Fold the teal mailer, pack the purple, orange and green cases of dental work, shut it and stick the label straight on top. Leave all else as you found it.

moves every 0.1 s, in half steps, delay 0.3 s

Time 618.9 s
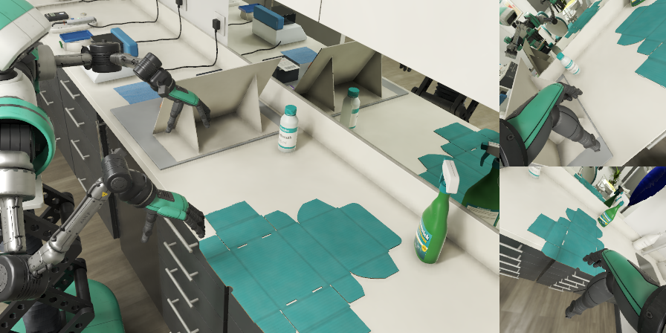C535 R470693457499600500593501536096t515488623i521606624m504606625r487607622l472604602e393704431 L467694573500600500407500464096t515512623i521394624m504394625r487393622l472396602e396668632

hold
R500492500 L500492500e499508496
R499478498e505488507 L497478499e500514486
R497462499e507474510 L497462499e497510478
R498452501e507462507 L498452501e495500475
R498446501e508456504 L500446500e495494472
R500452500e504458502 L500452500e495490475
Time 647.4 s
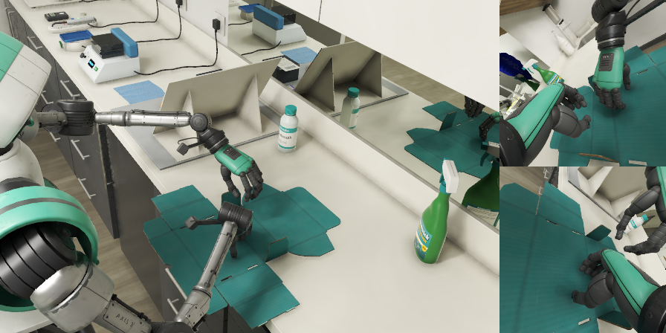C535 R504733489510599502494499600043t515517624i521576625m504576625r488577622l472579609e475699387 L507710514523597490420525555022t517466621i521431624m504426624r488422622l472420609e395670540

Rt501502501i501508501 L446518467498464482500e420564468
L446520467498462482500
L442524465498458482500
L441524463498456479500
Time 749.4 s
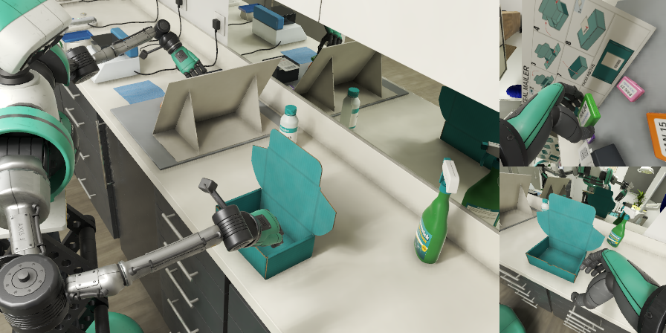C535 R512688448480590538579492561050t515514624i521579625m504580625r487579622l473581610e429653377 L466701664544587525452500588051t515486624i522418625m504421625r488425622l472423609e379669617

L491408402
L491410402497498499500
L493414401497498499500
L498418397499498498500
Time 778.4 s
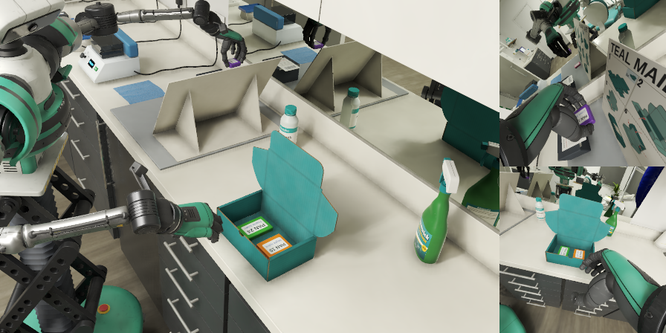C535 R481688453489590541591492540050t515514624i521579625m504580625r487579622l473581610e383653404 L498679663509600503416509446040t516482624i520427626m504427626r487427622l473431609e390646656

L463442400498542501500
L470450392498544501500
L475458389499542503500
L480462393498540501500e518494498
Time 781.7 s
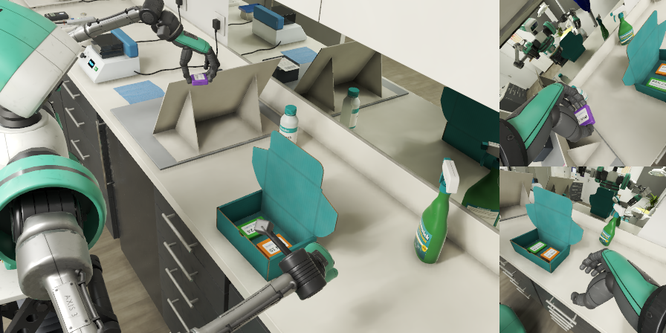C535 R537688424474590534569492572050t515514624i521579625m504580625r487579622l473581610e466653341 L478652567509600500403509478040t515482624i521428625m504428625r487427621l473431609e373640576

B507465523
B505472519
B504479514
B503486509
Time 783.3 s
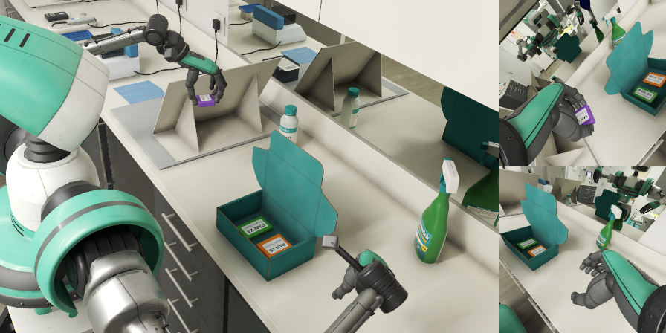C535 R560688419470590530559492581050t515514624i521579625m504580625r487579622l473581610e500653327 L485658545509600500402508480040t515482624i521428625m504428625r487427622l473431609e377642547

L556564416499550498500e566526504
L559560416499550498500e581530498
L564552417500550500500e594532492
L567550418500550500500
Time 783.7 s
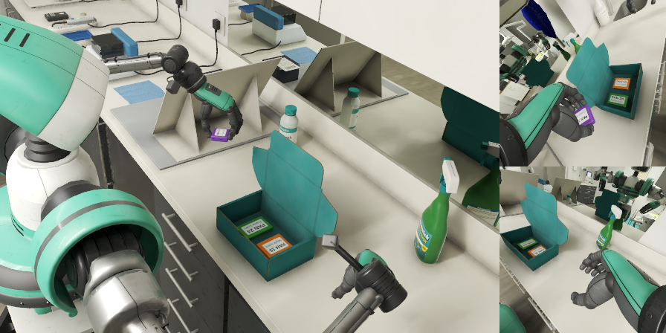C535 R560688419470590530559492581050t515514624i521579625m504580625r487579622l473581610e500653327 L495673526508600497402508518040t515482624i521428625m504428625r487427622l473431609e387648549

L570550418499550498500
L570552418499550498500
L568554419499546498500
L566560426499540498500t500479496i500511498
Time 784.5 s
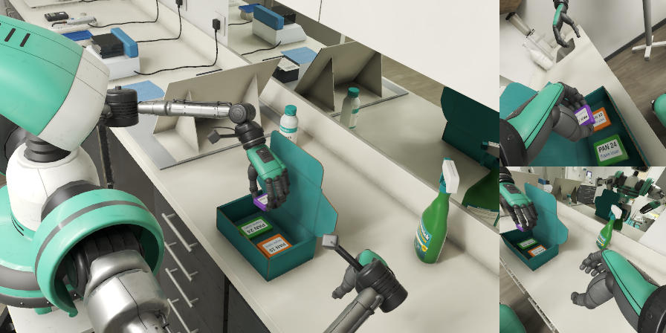C535 R560688419470590530559492581050t515514624i521579625m504580625r487579622l473581610e500653327 L524698491503600492440508579040t515482624i521427625m504428625r487427622l473431609e430662537

L502568506
L499546503t500484497i500508498m500506498
L499522503t500495499i500503499m500502499r500501500
L500506500t500501500i500499500m500499500r500499500l500499500
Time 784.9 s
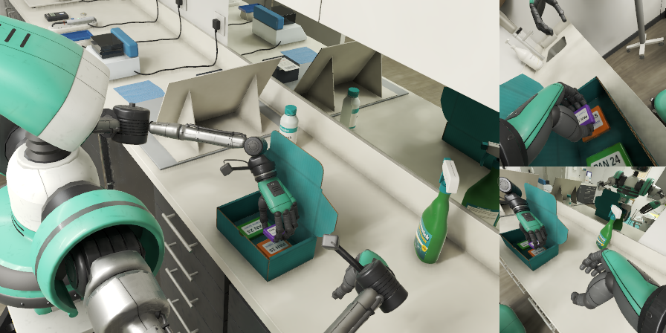C535 R560688419470590530559492581050t515514624i521579625m504580625r487579622l473581610e500653327 L529719487502600492443508581040t515482624i521427625m504427625r487427622l473431609e435670530

L500500500t500501500i500499500m500499500r500498500l500498500
Lt500501500i500498500m500498500r500497500l500497500
Lt500502500i500497500m500497500r500497500l500497500
Lt500505500i500494500m500494500r500494500l500493500
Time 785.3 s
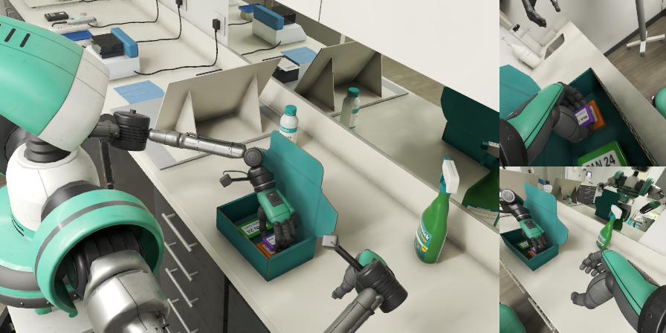C535 R560688419470590530559492581050t515514624i521579625m504580625r487579622l473581610e500653327 L530726488503600492442508581042t515484624i521427625m504427625r487427622l473431609e435672528

Lt500505500i500493500m500493500r500493500l500487500
Lt500503500
hold
hold
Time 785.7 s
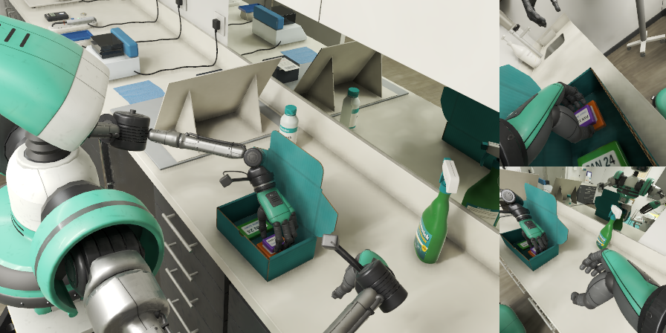C535 R560688419470590530559492581050t515514624i521579625m504580625r487579622l473581610e500653327 L529726488503600492442508581048t515486624i521423625m504423625r487423622l473427609e435672528

Lt500499500
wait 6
L498500501
hold
hold
hold
R496496519t500503500i500499500m500499500r501499500l500499500 L499492498
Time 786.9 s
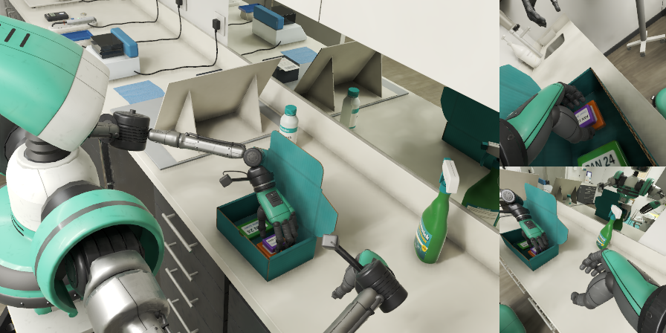C535 R560688419470590530559492581050t515514624i521579625m504580625r487579622l473581610e500653327 L529726488503600492442508581055t515488624i521418625m503418625r487417622l473416609e435672529

R495494535t500507500i500496500m500498500e517480510 L499484498
R495492542t500502500i500499500m500499500r500499500e518520519 L499482503
R494494545t500499500m500499500e518548526 L499484503
R496494554506504508500i500501500 L500474500
R496490573515512521500 L502448499
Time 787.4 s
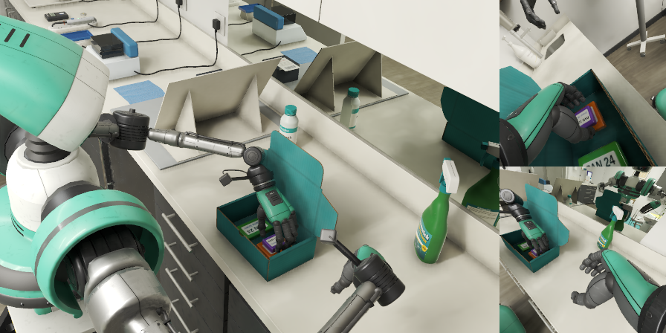C535 R559687423470590530559493581047t515517624i521578625m504579625r488579622l473581610e502650328 L529724488503600492442508581055t515488624i521418625m503418625r487417622l473416609e434672529

R498490589521516531500 L497426499500498500500t500495500i500505500m501505500r500505500l500504500e496468519
R497492594525518536500 L488410501498492501500t500489500i500511500m501510500r500511500l500510500e489460527
R509498591525518536500 L483406507497482502500t500488500i500512500m500512500r500512500l500511500
R530512583525518536500 L482410512493466505500t500493500i500507500m500507500r500507500l500506500
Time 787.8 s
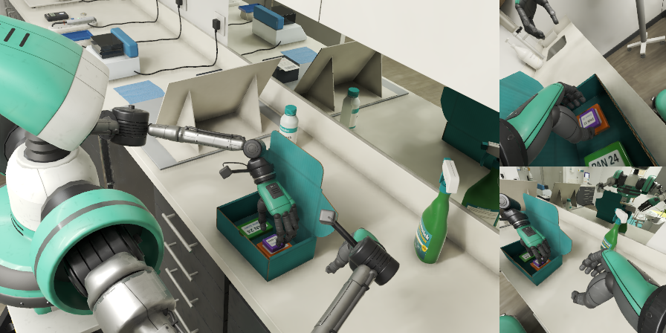C535 R558686436464586536562493578047t515516624i521578625m504578625r487579622l473580610e507662336 L529717488503600492442508581055t515488624i521418625m503418625r487417622l473416609e434669530

R553528573525520536500 L482422517490454507500t501493499i500503500m500502500r500505500l500505500
R569538562527520535500 L485424520488450508500t500501500m500501500r500502500l500501500
R576542555524518532500 L485426520488450508500t500499500r500503500l500503500
R576542557519516528500 L485424520490450507500t501487497i499507498m500504499e470460523
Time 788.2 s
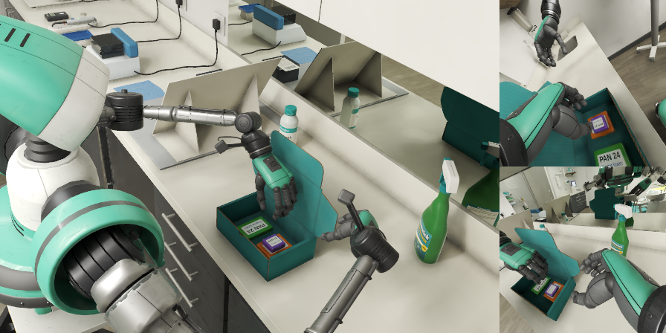C535 R560685456449566555573499569047t515516624i521578625m504578625r487579622l473580610e512674352 L526698489503599490431509572033t515477625i521430625m504429625r487429622l473426609e430661537

R552532559514512520500 L483424521490452507500t500499500i500501500m500501500e472458519
R512516557 L481424522490452507500t500495499i500502500m500501500e479458515
R489506541 L485424525490450507500t501490497i500505499m500503499
R488504518 L492430527488450508500t500501500i500499500m500499500
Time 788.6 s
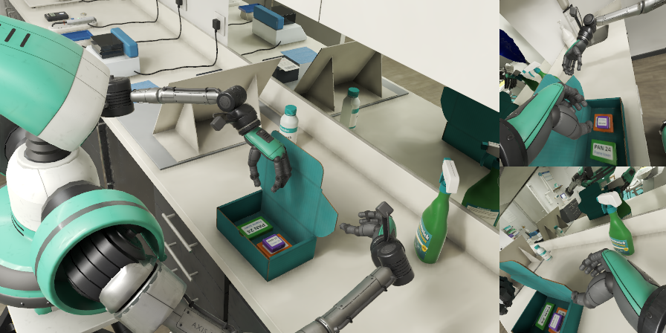C535 R575692471443541571580507560047t515516624i521578625m504578625r487579622l473580610e516681372 L523681493503598483409510540027t515474624i521432625m504431625r487432622l473429609e423654542

L509438535488450508500t500496500i500502500m500502500
R502500496500502500500 L528456548490450507500t499509502i500496501m500500501
L543470555490450507500
L548478559490450507500
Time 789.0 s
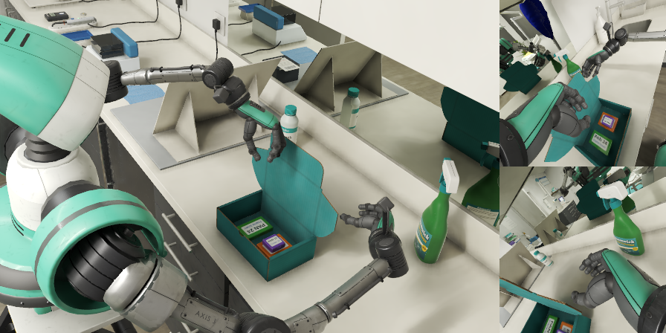C535 R575694480443537573581508558047t515516624i521578625m504578625r487579622l473580610e516682379 L520665499506597476400507503015t516464622i521436624m504433624r487432622l473430609e419646545

L554488548492458506500t500503501
L562504520495474503500
L562526494498488501500e550496473
L546552478
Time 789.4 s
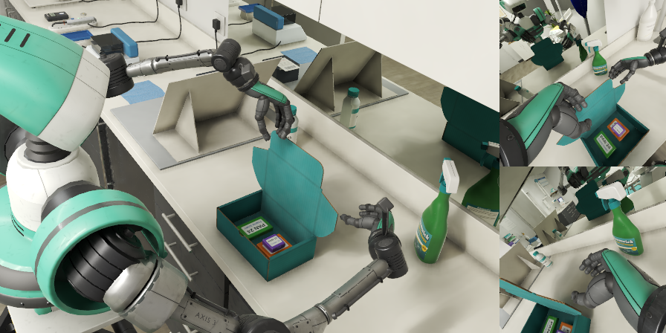C535 R576694480444537574581508557047t515516624i521578625m504578625r487579622l473580610e516682379 L528657510511595472406500465025t515472624i521433625m504433625r487432622l473430609e424641543

L525564476t500495500i500504500m500505500r500505500l500505500
L508560483
L499540491t500495500m500505500r500505500l500505500
L496520498t500495500i500504500m500505500r500505500l500505500
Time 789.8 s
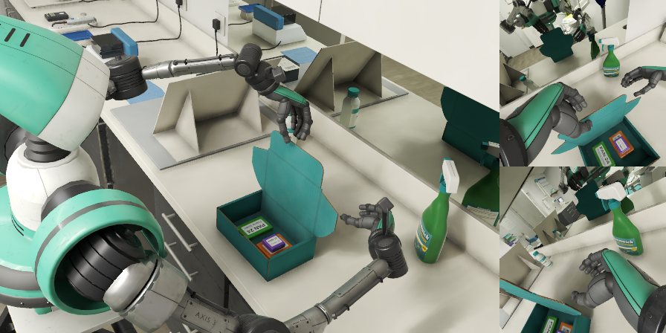C535 R576694480444537574581508557047t515516624i521578625m504578625r487579622l473580610e516682379 L540662511512595470411497454026t515474624i521432625m504433625r487432622l473430609e433640538

Lt500496500i500504500m500505500r500505500l500505500
Lt500495500i500504500m500505500r500505500l500506500
Lt500495500i500504500m500505500r500506500l500506500
Lt500495500i500504500m500505500r500505500l500506500
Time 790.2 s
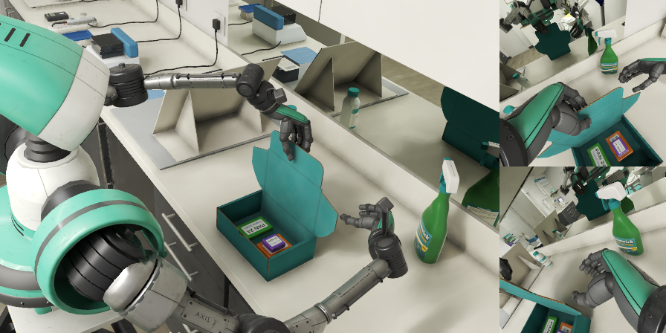C535 R576694480444537574581508557047t515516624i521578625m504578625r487579622l473580610e516682379 L541672509513595471411498454015t515468625i521437625m504439625r487438622l473436610e433645538

Lt500495500i500504500m500505500r500506500l500506500
Lt500495500i500504500m500504500
Lt500500499i500504501m500501500
Lt500500499i500505500m500500499
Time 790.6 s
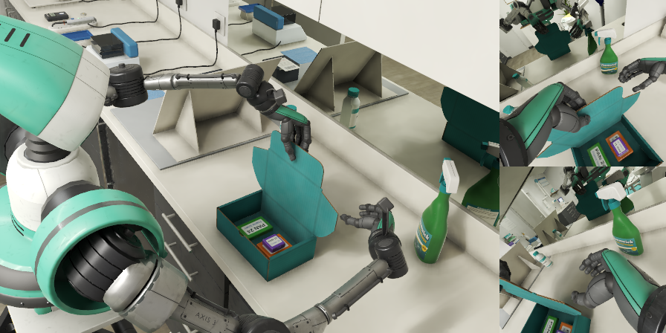C535 R576694480444537574581508557047t515516624i521578625m504578625r487579622l473580610e516682379 L541672509513595471411498454004t515462625i521442625m504445625r487445622l473443610e433645538

L500504500t501486496i500505498m500504498r500503500l500503500
L500516500t503472489i499510494m500508496
L499524498t504462481i499516491m501510495
L499530498t504465482r502506497
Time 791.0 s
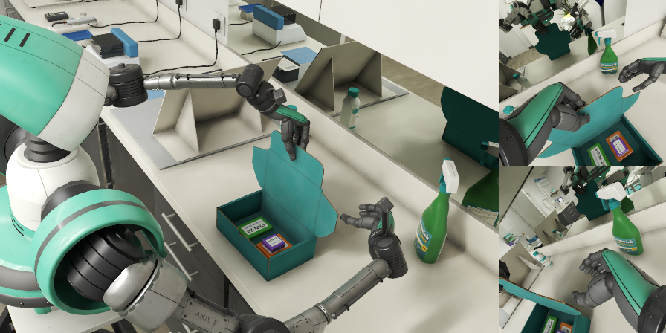C535 R576694480444537574581508557047t515516624i521578625m504578625r487579622l473580610e516682379 L541672509513595471411498454001t515462625i521446626m504447626r487449622l473447610e433645538

L500534500t503467482m501511495
L503534498t502466481i494516492m500510495
L505536497i493515493
hold
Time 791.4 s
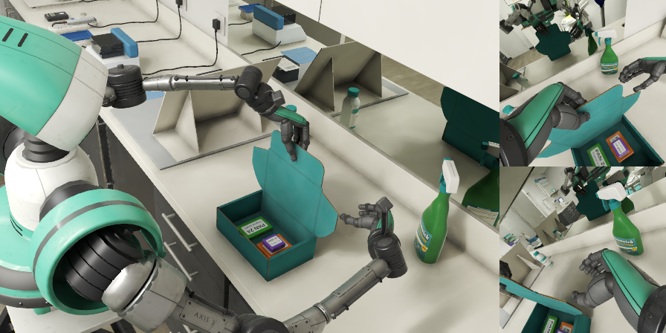C535 R575694480444537574581508557047t515516624i521578625m504578625r487579622l473580610e516682379 L541673509514595471411499454000t518458624i526446625m505448625r487450623l473450610e433646538

L502534496
hold
hold
hold
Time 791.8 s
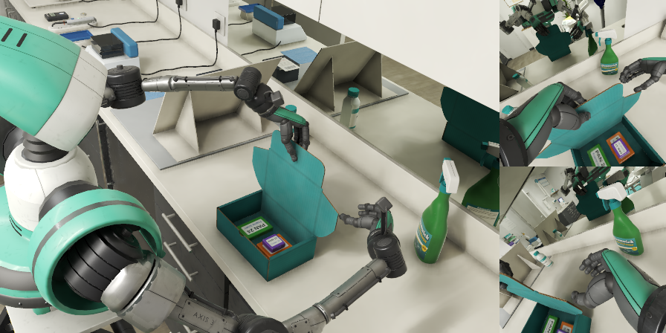C535 R575694480444537574581508557047t515516624i521578625m504578625r487579622l473580610e516682379 L541673509515594471411500454000t519457624i525445625m503448625r488450622l473450610e432646538

hold
R508502502
R511504502
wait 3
R481506501t500497500i500503500m500502500r500502500l500502500
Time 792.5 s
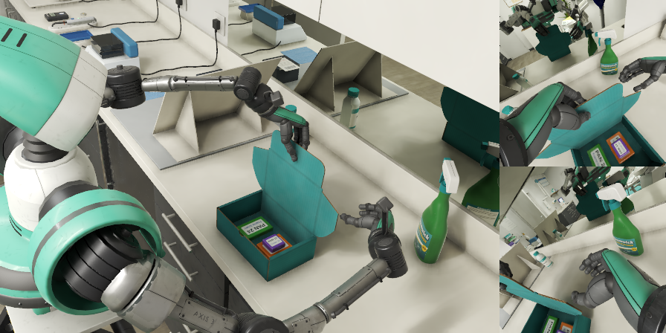C535 R576694480444537574581508557047t515516624i521578625m504578625r487579622l473580610e516682380 L541673509515594471411500454000t519457624i524445625m503448625r488450622l473450610e432646538

R460506498499500503500m500503500l500503500
R453504491t500497500i500503500m500503500r500503500
R455502487t500497500
R455504494t500496500
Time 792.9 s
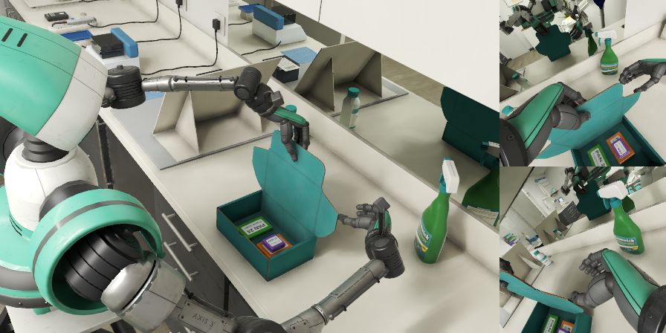C535 R573695480444537574581508557049t515515624i521579625m504579625r487579622l473581610e516683378 L541673509515594471411500454000t519457624i524445625m503448625r488450622l473450610e432646538

R456502506t500494500e490502468
R457502515e494500477
R461504522i500499500m500499500r500499500l500499500
R468504527
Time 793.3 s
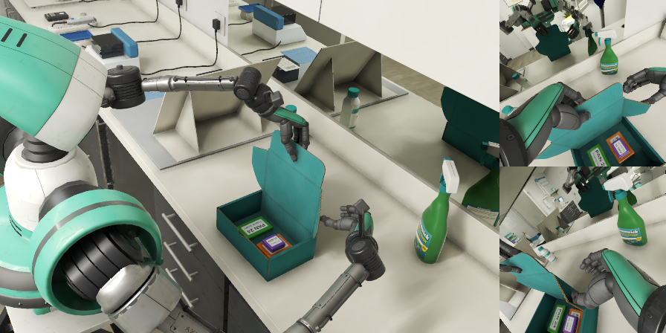C535 R562694478444537574582509557050t515516624i521581625m504581625r487582622l473583610e511686369 L541673509515594471411500454000t519457624i524445625m503448625r488450622l473450610e432646538

R473502531t500501500i500497500m500497500r500497500
R480502531t501504500i500498500m500499500r500497500l500497500
R489502530t501513499i500495499m500498499r500495500l500495500
R495502525t502523497i500489499m500495499r500496500
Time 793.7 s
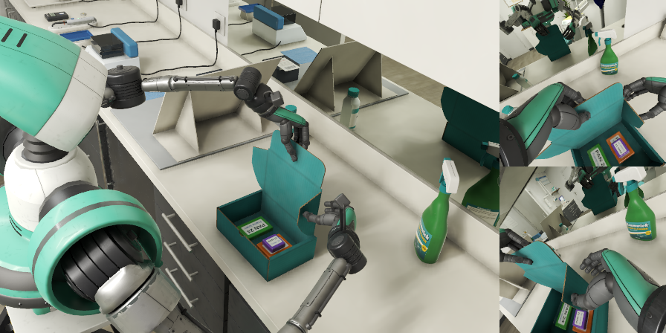C535 R553694482444537574581509558053t514512624i521580625m504580625r487581622l473582610e510687366 L541673509515594471411500454000t519457624i524445625m503448625r488450622l473450610e432646538

R497502521t502526495i500488499m500493499r500495500l500496500
R498500518t503525493i499487498m500491499r500495500l500496500
R500500517t502511497i499495499m500496499
R500502514t501508498i500490498m500493499r500494500l499494500
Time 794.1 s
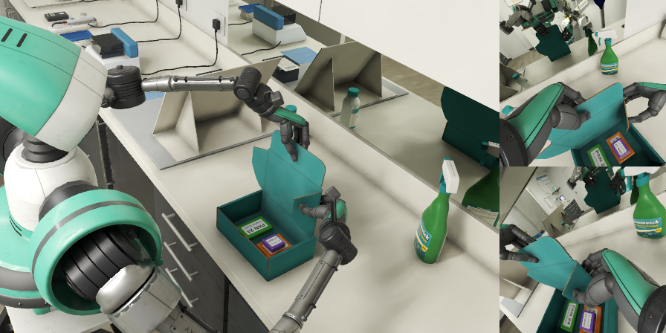C535 R550694488443537574581509558033t515526623i521572625m504576625r487576622l473578610e510688369 L541673509515594471411500454000t519457624i524444625m503448625r488450622l473450610e432646538

R502502513t500502501r500493500l499492500
R501502512t501505499i500490498m500495500
R500502510t501507498i500491498m500497500
R498502508t502509497m500497500
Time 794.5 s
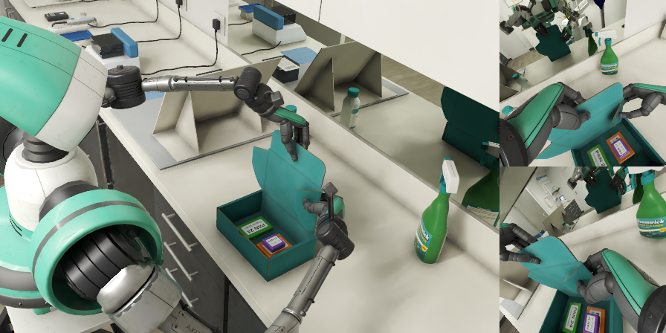C535 R549694491444537574581509557012t516540620i521565624m504568623r487569622l472572610e511688371 L541673509515594471411500454000t519457624i524444625m503448625r488450622l473450610e432646538

R497502507t502512496i500489497m500494499r500496500l500496500
R497500507t502511496i499487496m501494499r500496500
Rt502512495i499486495m501493498r500495500l500496500
Rt502514494i499485495m501493498r501495498l501497500
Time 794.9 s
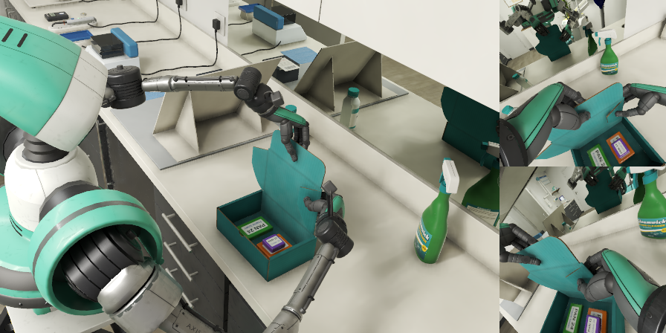C535 R549694492444537574582509557004t515543620i521561623m504564623r487565622l472567610e511688372 L541673509515594471411500454000t519457624i524444625m503448625r488450622l473450610e432646538

Rt503516493i500485495m500493498r501494498
Rl501497499
R495502506t503515494r500496499l500497499
Rt502511496i499490497m500495499r500497499l500498499
R496500508498498501500t501504499i500497499m500499500r500499500l500500501
Rt500500499i499500500m501500500r501500500l500501501
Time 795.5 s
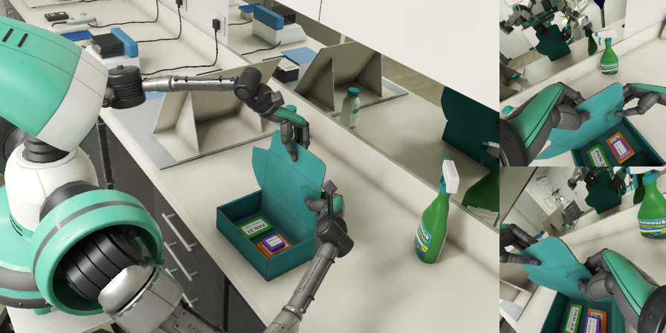C535 R549694492444537574582509557002t515543620i521559624m504561624r488562622l472562609e511688372 L541673509515594471411500454000t519457624i524444625m503448625r488450622l473450610e432646538

R496500501t500500499i500501500m500501500r500501500l500501500
R495500493t500501499i500499499m500499499r500499500 L502532496t501475488i496514494m501508496r500504498
R499502484t501501500i500499499m500499499r500500499 L502520496t500491497i498505499m501503499r500501499
R503502476t501498500i500500499m500501499r500501499l500502500 L502508496t500501500i501500500m500499500r500499500l500499500
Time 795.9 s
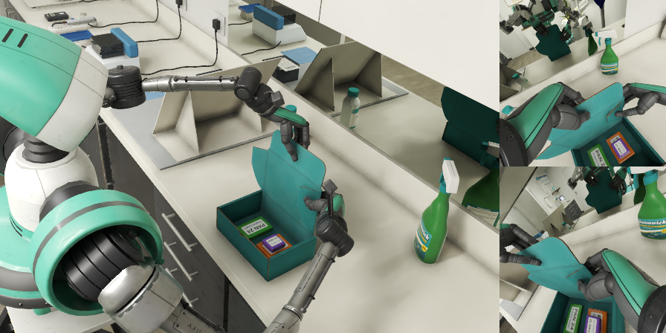C535 R549694492444537574581509557005t514542621i521561624m504562625r488563622l472563610e511688372 L541673509515594471411500454000t519457624i524444625m503448625r488450622l473450610e432646538

R511502466t501487502i500508500m500508499r501505499l501508500 L503506498t500501500i501499500m500499500r500499500l500498500
R518502463t501489502i500504500m500504499l499508500 Lt499501500i501498500m500498500r500498500l500497500
R523500467t501482503i500509501m500509500r501508499l501509499 Lt499501500i500497500m500497500r500497500l500497500
R527494469t501492502i500501501m500499501r500500499l500499499 L498496504t500500499
